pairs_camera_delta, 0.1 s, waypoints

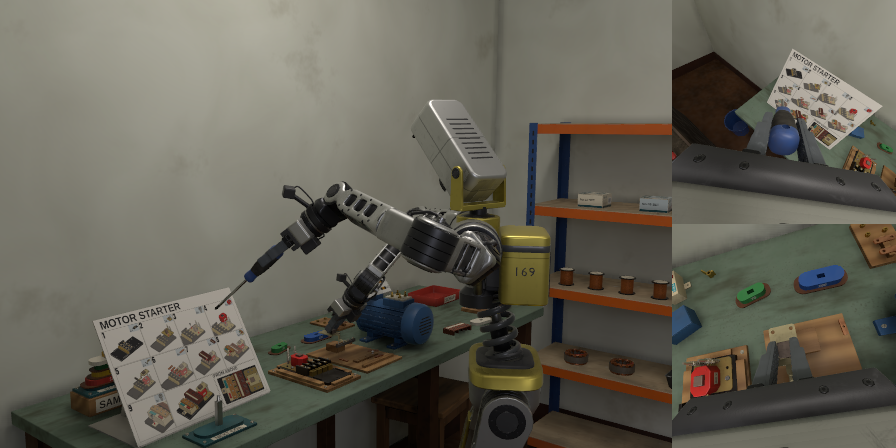R -12 313 2185, -48 70 53, 66 -11 74, 17. L -147 74 1537, -77 59 23, 18 -14 97, 32. Base. Camera 717, 0 -99 -14

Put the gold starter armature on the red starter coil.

R: position x=-38 y=-8 z=-55 rotation rx=-0.2 ry=+0.1 rz=-0.4 grip=-16 | L: position x=+0 y=+0 z=+0 rotation rx=+0.2 ry=-0.1 rz=-0.1 grip=-9 | base forward=+0 left=+0 turn_left=+0.0
